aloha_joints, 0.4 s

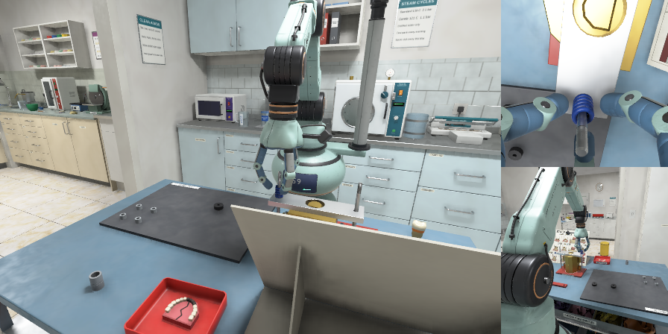R joints -7 32 84 -1 59 27, 557 62 1037, 1 -1 -100, 94 -34 1, 31, tips 0 -23 146, 20 12 147, -20 12 147. Torso joints 308. Base. Camera 1071 222 1262, -86 -39 -32, -41 91 0
[-0.114, 0.552, 1.466, -0.021, 1.024, 0.475, 0.22, 0.000, -0.023, 0.146, 0.020, 0.012, 0.147, -0.020, 0.012, 0.147, 0.308, 0.000, 0.000, 0.000]

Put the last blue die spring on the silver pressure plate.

[-0.133, 0.490, 1.410, -0.022, 1.141, 0.465, 0.22, 0.000, -0.024, 0.146, 0.020, 0.012, 0.147, -0.021, 0.012, 0.147, 0.308, 0.000, 0.000, 0.000]
